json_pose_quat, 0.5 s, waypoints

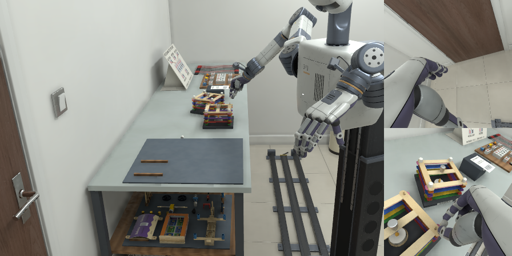R 110 -767 140, 37 -3 -93, 1 -100 3, 3, tips 15 33 125, 16 59 126, 6 44 72, -10 40 64, -21 39 58. L 373 388 368, 0 0 -100, -100 0 0, 96, tips 15 12 123, 21 -106 124, 4 -106 125, -13 -107 122, -28 -104 102. Base. Camera 898 1110 761, -26 -89 -37, -95 30 -6
{"right": {"position": [0.110, -0.767, 0.140], "rotation": [0.015, 0.982, 0.007, 0.188], "gripper": 0.003, "thumb": [0.015, 0.033, 0.125], "index": [0.016, 0.059, 0.126], "middle": [0.006, 0.044, 0.072], "ring": [-0.010, 0.040, 0.064], "little": [-0.021, 0.039, 0.058]}, "left": {"position": [0.373, 0.388, 0.368], "rotation": [0.000, 0.707, -0.707, 0.001], "gripper": 0.096, "thumb": [0.015, 0.012, 0.123], "index": [0.021, -0.106, 0.124], "middle": [0.004, -0.106, 0.125], "ring": [-0.013, -0.107, 0.122], "little": [-0.028, -0.104, 0.102]}, "base": [0.000, 0.000, 0.000]}

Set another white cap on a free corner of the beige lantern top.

{"right": {"position": [0.115, -0.768, 0.134], "rotation": [0.015, 0.983, 0.008, 0.185], "gripper": 0.000, "thumb": [0.016, 0.036, 0.124], "index": [0.016, 0.057, 0.126], "middle": [0.006, 0.043, 0.072], "ring": [-0.010, 0.041, 0.063]}, "left": {"position": [0.374, 0.388, 0.368], "rotation": [0.000, 0.707, -0.707, 0.000]}}
